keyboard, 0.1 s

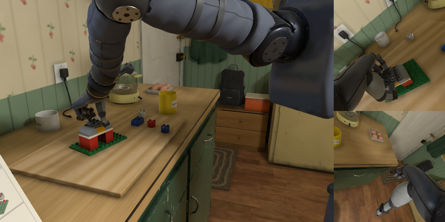R 390 137 1175, 0 100 0, -49 0 87, 96, tips 15 -12 123, 21 106 124, 4 106 125, -13 107 122, -28 104 102. L -218 304 789, 6 99 16, 81 5 -59, 26, tips 17 -20 107, 16 -77 108, 6 -45 63, -10 -43 56, -22 -42 51. Base. Camera 390, 0 31 95, 100 0 0

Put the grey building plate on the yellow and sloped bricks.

L> f4 x15
